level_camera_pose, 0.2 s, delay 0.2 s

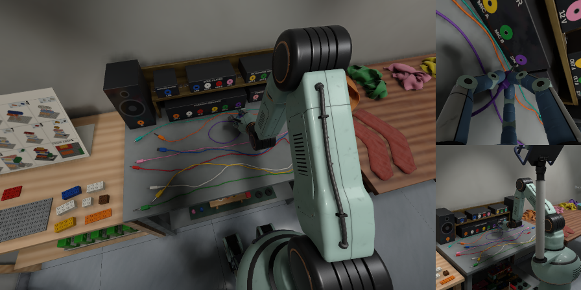R 110 657 575, -20 48 86, 79 -44 43, 8, tips 0 -14 146, 6 3 146, -12 9 146. Base. Head -15 58. Camera 714, 0 85 53, 100 0 0
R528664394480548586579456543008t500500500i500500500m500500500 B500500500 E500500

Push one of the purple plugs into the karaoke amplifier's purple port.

R530666397480548586579456543000t499505497i497498498m505494497 E501500
